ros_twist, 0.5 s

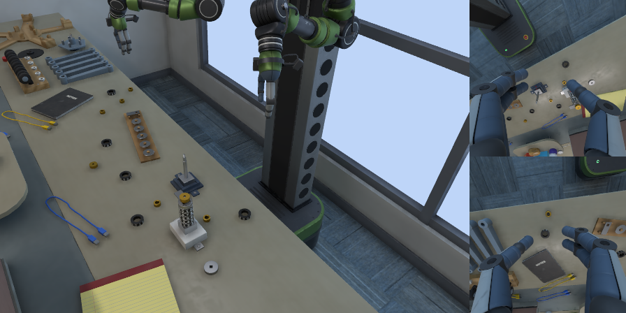R 389 -559 203, 0 0 -100, 4 100 0, 45, tips 0 -32 146, 12 30 147, -12 30 147. L 321 300 325, 0 0 -100, 56 83 0, 61, tips 0 40 145, 12 -39 146, -12 -39 146. Base. Camera 908 947 848, -46 -62 -63, -81 59 1

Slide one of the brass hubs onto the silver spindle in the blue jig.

right_twist: {linear: {x: 0.001, y: 0.000, z: -0.094}, angular: {x: 0.00, y: 0.00, z: 0.00}}
right_gripper: {position: 0.045}
right_thumb: {thumb_x: 0.000, thumb_y: 0.000, thumb_z: 0.000}
right_index: {index_x: 0.000, index_y: 0.000, index_z: 0.000}
right_middle: {middle_x: 0.000, middle_y: 0.000, middle_z: 0.000}
left_twist: {linear: {x: 0.000, y: 0.001, z: -0.094}, angular: {x: 0.00, y: 0.00, z: 0.00}}
left_gripper: {position: 0.061}
left_thumb: {thumb_x: 0.000, thumb_y: 0.000, thumb_z: 0.000}
left_index: {index_x: 0.000, index_y: 0.000, index_z: 0.000}
left_middle: {middle_x: 0.000, middle_y: 0.000, middle_z: 0.000}
cmd_vel: {linear: {x: 0.000, y: 0.000}, angular: {z: 0.000}}
